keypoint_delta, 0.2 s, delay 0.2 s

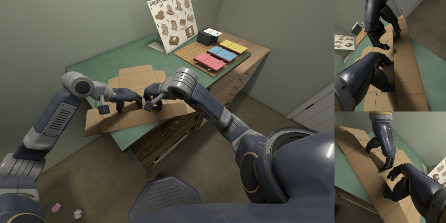R -60 429 343, -5 100 7, -70 -9 71, 40, tips 14 17 125, 24 72 125, 6 73 125, -10 40 66, -22 39 60. L -166 461 339, 0 100 2, -82 1 -58, 73, tips 15 -3 124, 20 -91 125, 4 -91 125, -12 -91 121, -27 -92 108. Base. Head -14 54. Camera 1298, 0 81 58, 100 0 0

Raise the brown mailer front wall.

R499506503487499512510501488t505525495m500500500r499500500l500500500 L500512500503500500497501494t499498500i500500500m502499501r500500500l500500500 B500500500 E501500
